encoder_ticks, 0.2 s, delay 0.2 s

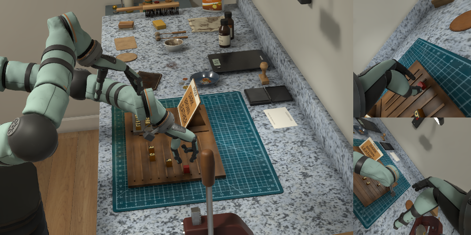R joints 115 83 -60 120 134 -115 103, 419 -207 326, 0 0 -100, 100 0 0, 81, tips 13 -10 103, 18 89 104, 3 90 105. L joints 91 3 -58 54 67 -91 85, 591 -144 58, -1 0 -100, -99 17 1, 11, tips 13 -23 105, 13 -56 105, 5 -37 62. Torso joints 238. Base. Camera 261 -1457 952, 20 85 -49, 96 -27 -6
3354,2997,1369,3414,3569,739,3219,81,13,-10,103,18,89,104,3,90,105,3079,2079,1393,2665,2815,1008,3010,11,13,-23,105,13,-56,105,5,-37,62,238,0,0,2048

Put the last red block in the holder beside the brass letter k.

3354,2997,1369,3415,3569,739,3219,81,13,-10,103,18,89,104,3,90,105,3066,2069,1382,2653,2796,1019,3026,14,13,-21,105,13,-58,105,5,-37,62,238,0,0,2048
